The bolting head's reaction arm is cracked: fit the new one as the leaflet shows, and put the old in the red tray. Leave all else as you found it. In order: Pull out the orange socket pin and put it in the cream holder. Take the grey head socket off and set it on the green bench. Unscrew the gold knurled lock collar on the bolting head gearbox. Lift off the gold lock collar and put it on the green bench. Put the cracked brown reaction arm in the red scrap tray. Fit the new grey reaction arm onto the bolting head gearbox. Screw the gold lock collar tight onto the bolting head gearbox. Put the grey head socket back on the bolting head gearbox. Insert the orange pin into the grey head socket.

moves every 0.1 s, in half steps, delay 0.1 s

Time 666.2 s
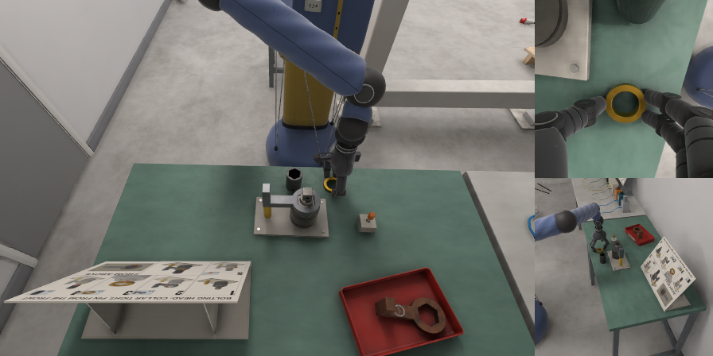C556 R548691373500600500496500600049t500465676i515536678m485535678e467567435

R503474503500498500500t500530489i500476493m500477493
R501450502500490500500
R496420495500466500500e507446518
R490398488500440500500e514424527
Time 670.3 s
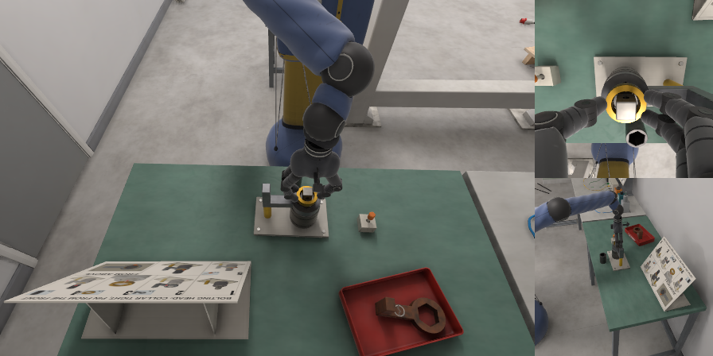C556 R522659344500600500402500519048t500465676i515536678m485536678e470551441

R500500503500600500500t500518495i500485497m500485497
R500500503500598500500t500506498i500495499m500495499
R500500503500592500500t500499500i500501500m500501500
R501502507500556500500t500499500i500503500m500503500e502516493
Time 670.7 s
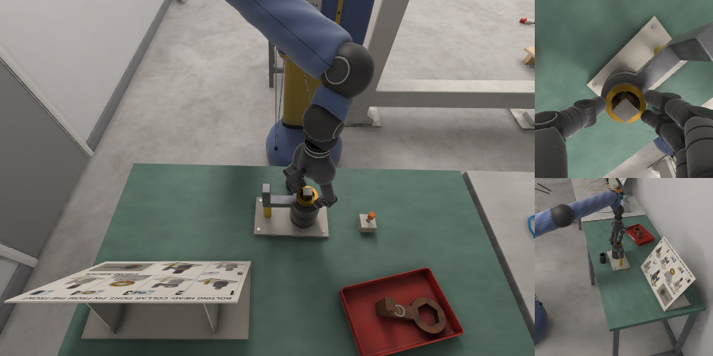C556 R522659344500600500442500581049t500464676i515536678m485535678e466558438

R498504510501518502500t500498500i500504500m500504500e508496501
R486502508t500498500i500505500m500505500e501488507
R473500508500500500500t500489500i500512500m500512500e489482512
R460502517493500498500t500488499i500510500e451486519
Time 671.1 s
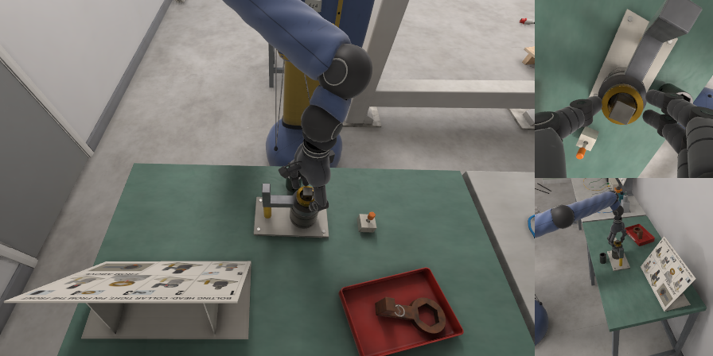C556 R521660344500600500465500593059t500458676i515540678m485539678e465557439

R451502529489498496500t500489499
R454506542482498494500
R469510553477500490500t500498500
R489508563480500491500t500501501
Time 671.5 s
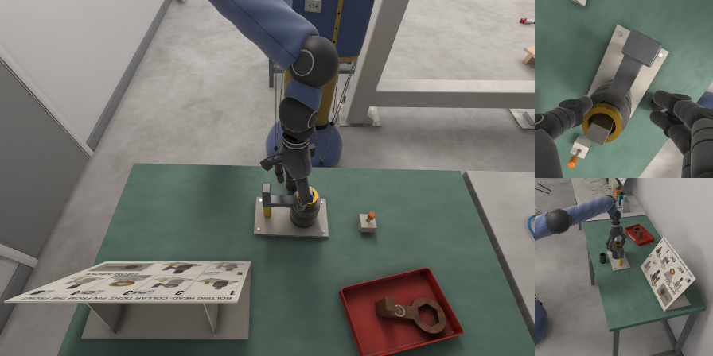C556 R511662350502600492465509593083t500443676i515549678m485549678e447555446

R507504566484498493500t500506501
R535502562491494495500t500508501
R554498551t500505500e495498504
R567500526
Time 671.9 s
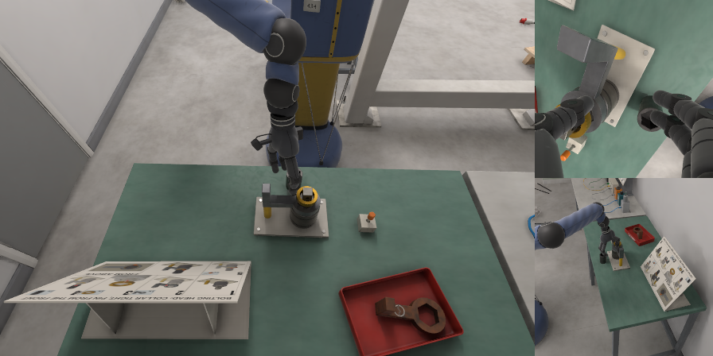C556 R509663362508597478468523592077t500450676i515549678m485549678e427556455

R567502503
R553502480t500496501
R540500460t500494501
R521498447t500493501
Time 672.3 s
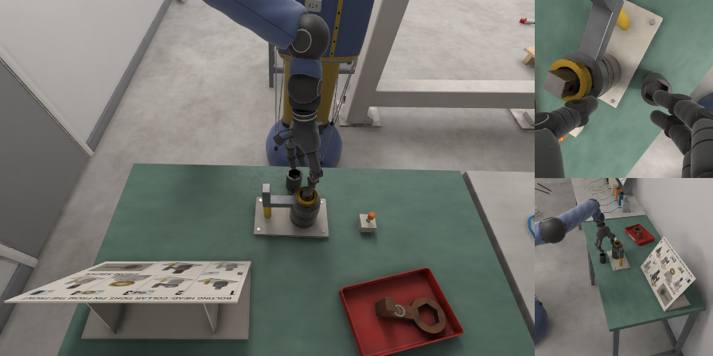C556 R523664364508597479466522591073t500454676i515549678m485549678e435555451

R501498440t500491501
R478498444t500491500
R461498452498504501500t500496500e508506494
R469496474t500501500
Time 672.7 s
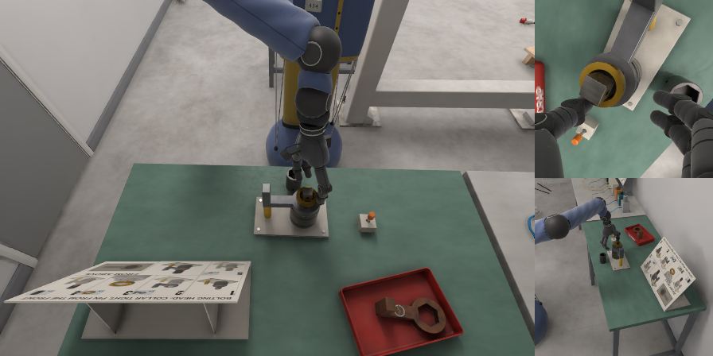C556 R524664352508598480464522591083t500444677i515549678m485549678e442557447

R489494493t500504500
Rt500505500
Rt500506500
Rt500506500
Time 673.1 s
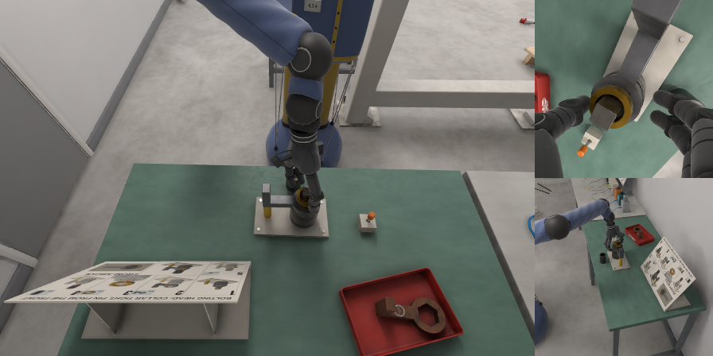C556 R520664348508598479465522591083t500444677i515549678m485549678e442557447

R480496503t500507499
R454496506
R446498523t500509499
R455498544t500510499
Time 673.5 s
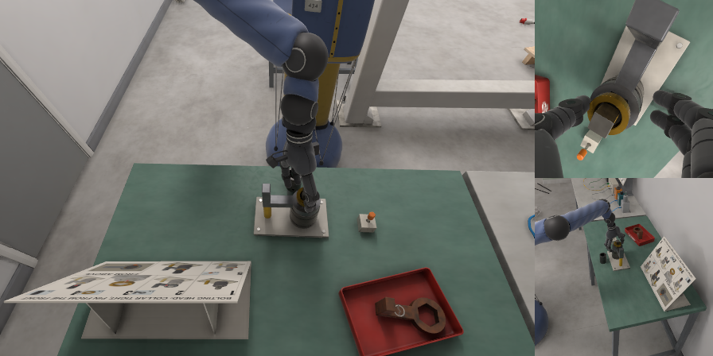C556 R515664348508598479465522591084t500443677i515549678m485549678e439557448

R478496559t500512500
R501496566t500512500
R528496560t500508500e483496511
R543498550e501494502
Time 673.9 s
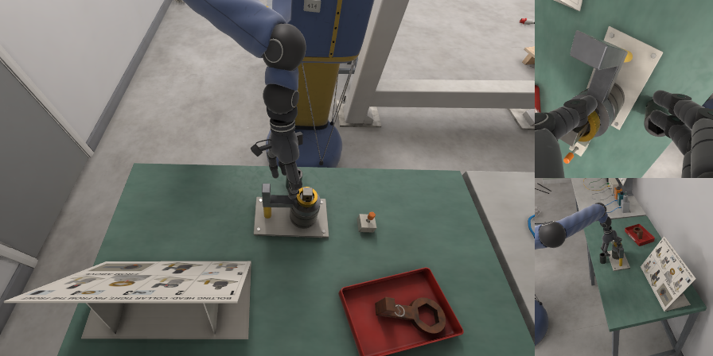C556 R508664358508597478467523592074t500453676i515549678m485549678e428557454

R555500530t500499500e520498489
R560502511t500495500e535502480
R553500486t500493500
R544498465
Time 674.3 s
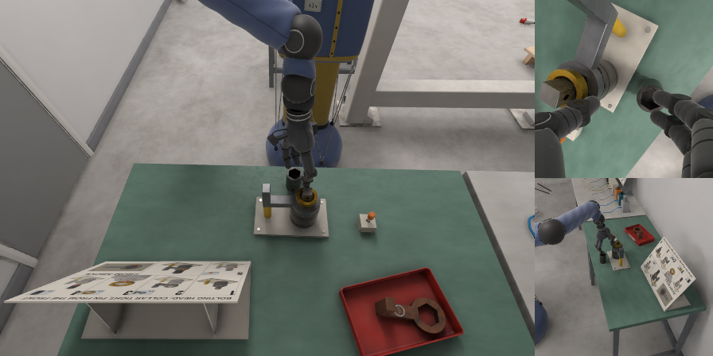C556 R519664365508597479465523591072t500455676i515549678m485549678e432555452

R525496449t500492501
R505498439t500491501
R479498442t500490501
R457498450t500494500
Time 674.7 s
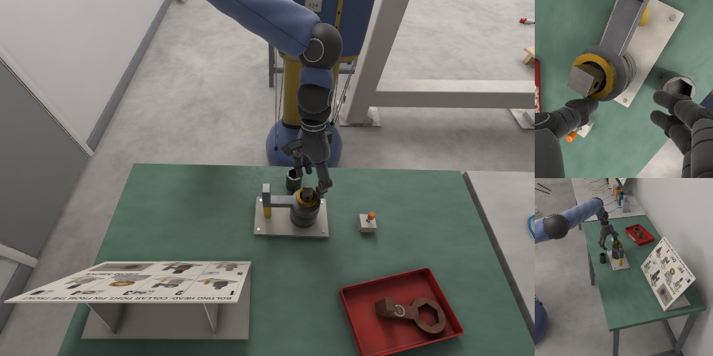C556 R526664356508598480464522591076t500450677i515549678m485549678e442557447

R443496471t500499500
R439494495t500503500e466504515
R445494521t500505500e455496524
R457496542t500507500
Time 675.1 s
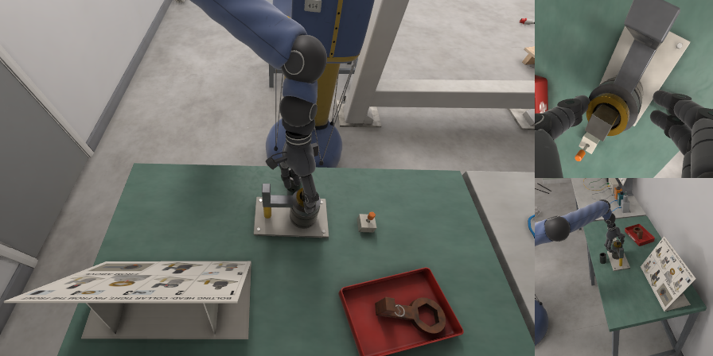C556 R515665348508598480465522591085t500442677i515549678m485549678e439558448

R475496556t500509500
R500496564t500512500
R526496564t500511499
R547498555t500507499
